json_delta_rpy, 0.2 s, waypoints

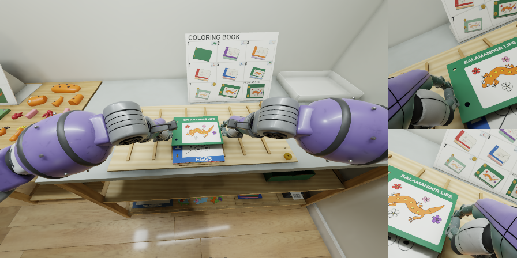R 455 -139 61, -9 20 -98, 99 -10 -11, 0, tips 33 78 95, 29 109 122, 5 40 64, -10 38 59. L 456 68 62, -9 -21 -97, -99 -9 11, 0, tips 33 -78 95, 29 -110 122, 5 -40 64, -10 -38 59. Base. Head -3 49. Camera 178 -5 459, 65 -4 -76, -6 -100 0

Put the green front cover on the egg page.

{"right": {"position": {"x": -37.1, "y": 1.3, "z": -2.0}, "rotation": {"roll": 0.6, "pitch": 0.4, "yaw": 0.8}, "thumb": {"thumb_x": 0.1, "thumb_y": 0.1, "thumb_z": -0.2}, "index": {"index_x": 3.6, "index_y": 0.2, "index_z": -0.5}, "middle": {"middle_x": 0.0, "middle_y": 0.0, "middle_z": -0.1}, "ring": {"ring_x": 0.0, "ring_y": 0.0, "ring_z": -0.1}}, "left": {"position": {"x": -37.3, "y": -1.7, "z": -2.0}, "rotation": {"roll": 0.0, "pitch": 0.4, "yaw": -0.7}, "thumb": {"thumb_x": -0.1, "thumb_y": -0.1, "thumb_z": 0.0}, "index": {"index_x": 3.3, "index_y": 0.1, "index_z": -1.1}, "middle": {"middle_x": 0.0, "middle_y": 0.5, "middle_z": 0.2}, "ring": {"ring_x": 0.0, "ring_y": 0.0, "ring_z": -0.1}}, "base": {"forward": -0.4, "left": 0.2, "turn_left": 0.0}, "head": {"pan": -0.9, "tilt": -0.1}}
